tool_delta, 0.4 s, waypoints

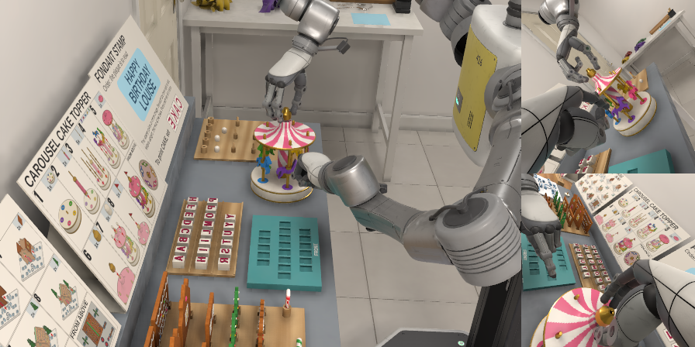R 80 659 1381, 0 100 0, -76 0 -65, 35, tips 14 25 134, 26 76 136, 7 77 136, -11 43 71. L 121 758 1192, -28 89 35, 26 42 -87, 0, tips 27 -85 102, 31 -119 131, 5 -44 70, -10 -41 63. Base. Camera 1768, 2 51 86, 100 -3 0

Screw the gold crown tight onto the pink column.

R500500500500500500490t501505500i500493499m500494499r500500500 L500500500499501500500t500500500i500501500m500501499r500501500 B499500500
